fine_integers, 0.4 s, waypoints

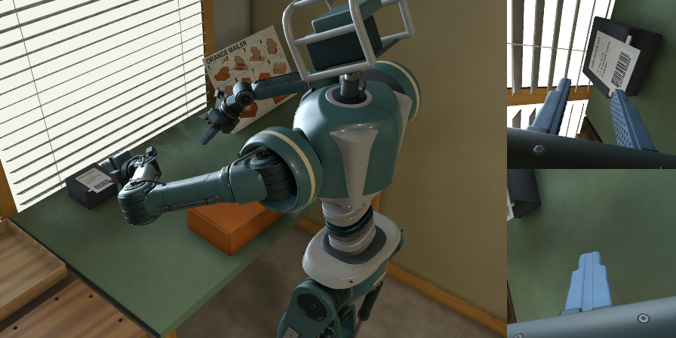R 587 -75 159, 42 46 -78, 1 -87 -50, 0. L 684 229 154, 89 4 -46, -46 -2 -89, 43. Base. Camera -533 951 1165, 53 -60 -60, -75 -66 0
58704,-7501,15879,-25615,1401,-5727,0,68410,22924,15407,-15722,15115,-9208,4299,0,0,0

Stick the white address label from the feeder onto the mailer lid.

58727,-7493,15851,-25617,1402,-5723,17,69360,22671,8774,-13637,13260,-10849,3352,0,0,0
